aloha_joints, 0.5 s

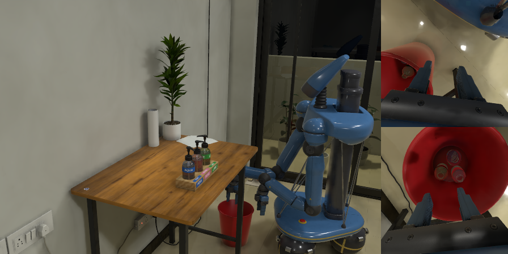R joints -27 22 86 0 -105 -43, 520 3 294, 3 1 -100, -93 36 -3, 50. L joints -25 -11 125 0 -112 44, 335 95 290, 4 -2 -100, -32 95 -3, 50. Torso joints 116. Base. Camera 413 2251 1500, 16 -94 -30, -98 -17 1
[-0.444, -0.192, 2.185, -0.001, -1.950, 0.773, 0.54, -0.463, 0.383, 1.493, -0.002, -1.840, -0.744, 0.54, 0.116, 0.000, 0.000, 0.000]

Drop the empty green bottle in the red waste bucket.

[-0.444, -0.192, 2.185, -0.001, -1.950, 0.773, 0.54, -0.468, 0.359, 1.849, -0.005, -1.964, -0.740, 0.54, 0.116, 0.000, 0.000, 0.000]
